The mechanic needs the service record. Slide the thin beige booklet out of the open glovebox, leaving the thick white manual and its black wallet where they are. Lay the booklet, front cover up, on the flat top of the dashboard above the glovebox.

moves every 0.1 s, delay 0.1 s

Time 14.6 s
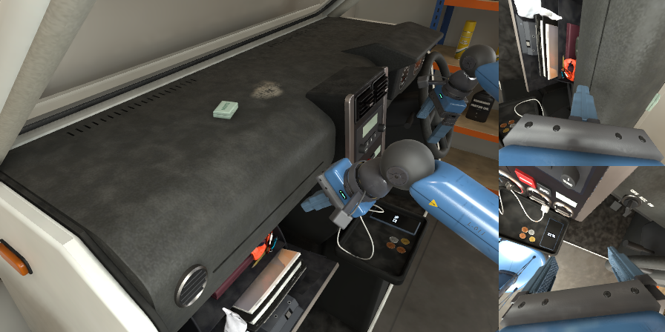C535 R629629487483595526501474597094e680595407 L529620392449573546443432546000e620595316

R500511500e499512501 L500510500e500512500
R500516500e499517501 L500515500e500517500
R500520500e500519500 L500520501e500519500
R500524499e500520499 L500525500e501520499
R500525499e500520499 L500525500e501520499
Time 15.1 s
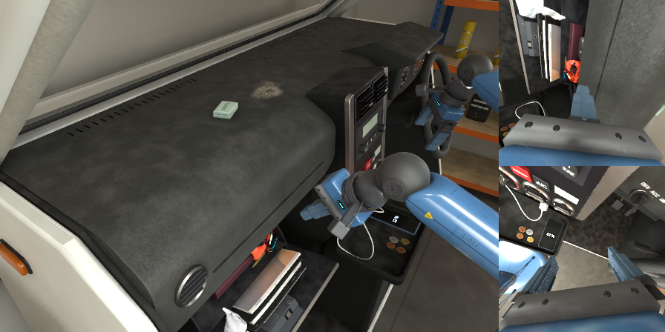C535 R629638487483595525501474597094e680604407 L529629392449573546443432546000e620604316

R500522500e500520500 L500521500e501520500
R500519500e499520501 L500519500e500520500
R500517500e499520501 L500518500e500520500
R500518500e499520501 L500519500e500520500
R500520500e499520501 L500520500e501520500
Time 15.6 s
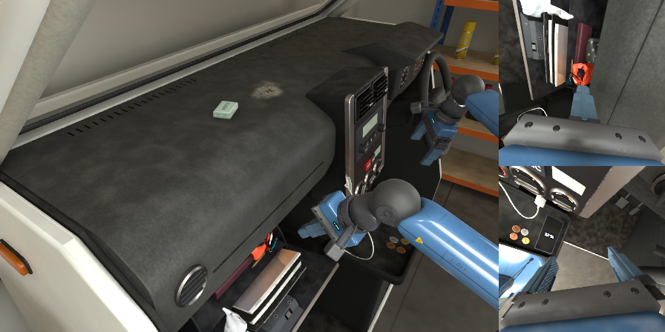C535 R629650487483595526501474597094e680615407 L529640392449573546443432546000e620615316

R500520500e499520501 L501520500e500520500
R500520500e500520501 L501520499e500520500
R500519500e499520501 L500519499e500520500
R500519500e499520501 L500519500e500520500
R500519500e500520501 L500519500e500520500
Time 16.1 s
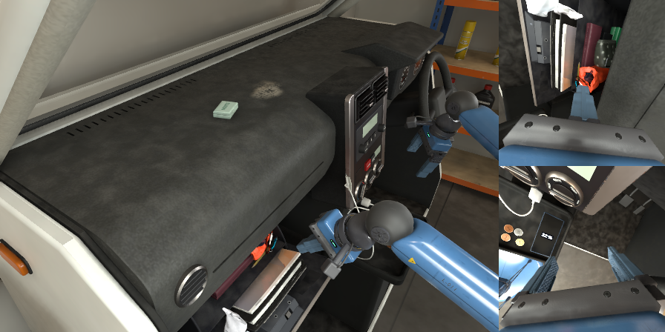C535 R629661487483595525501474597094e680626407 L529652392449573546443432546000e620626316

R500520500e500520501 L500519500e500520500
R500520500e500520500 L500520500e500520500
R500519500e500520501 L500519500e500520500
R500519500e500520501 L500519500e500520500
R500520500e500520500 L500520500e500520500
